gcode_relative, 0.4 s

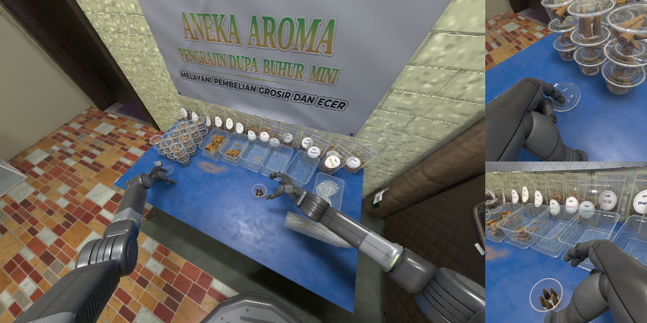R 646 -19 386, 9 69 -72, 99 -12 0, 84, tips 15 -2 124, 24 96 125, 6 96 125, -10 40 66, -21 39 60. L 695 506 310, 29 -31 -90, -66 -75 4, 55, tips 15 1 124, 15 -95 125, 6 -43 74, -10 -40 66, -22 -39 59. Camera 323 14 1027, 57 13 -81, 13 -99 -7

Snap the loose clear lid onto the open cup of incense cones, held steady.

T1 G91 G1 X0.0 Y0.1 Z0.0 A0.0 B0.0 C0.0 S83.9
T2 G91 G1 X-23.8 Y-17.8 Z1.0 A0.0 B0.0 C0.0 S54.6
T2 M100 (index) -0.9 1.0 -0.1
